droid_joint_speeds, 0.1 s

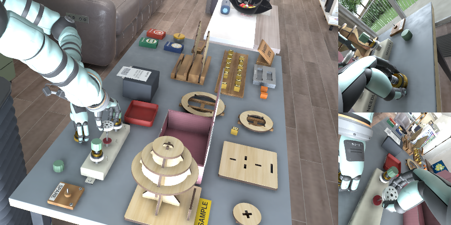R joints 117 44 -136 101 -10 5 124, 503 -89 107, 0 0 -100, 54 84 0, 31, tips 13 17 104, 20 60 105, 5 61 105. L joints 56 32 -68 105 63 -65 42, 413 -33 12, 0 0 -100, -51 86 0, 31, tips 13 -17 104, 20 -61 105, 5 -61 105. Torso joints 292. Camera 604 -873 732, 7 81 -58, 99 -2 10

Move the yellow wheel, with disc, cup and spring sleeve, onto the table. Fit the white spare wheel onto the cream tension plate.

[-0.04, -0.02, 0.01, -0.02, 0.00, -0.02, -0.01, 0.80, 0.000, 0.008, -0.010, 0.000, 0.000, 0.000, 0.000, 0.000, 0.000, -0.01, 0.00, 0.03, 0.04, -0.04, -0.05, 0.13, 0.80, 0.011, 0.035, 0.008, 0.001, -0.012, -0.002, 0.000, -0.010, 0.006, 0.000]
